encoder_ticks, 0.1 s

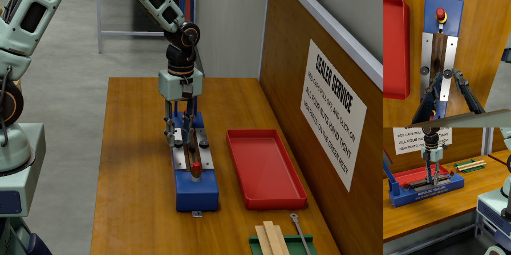R joints -26 26 1 112 -1 41 95, 430 207 98, 1 0 -100, -92 -39 -1, 33. Torso joints 384. Base. Camera 324 -1057 806, 9 88 -47, 100 -9 4
1750,2346,2064,3323,2038,2518,3130,33,384,0,0,2048

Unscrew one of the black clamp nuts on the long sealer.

1676,2347,1978,3325,2091,2517,3424,33,384,0,0,2048
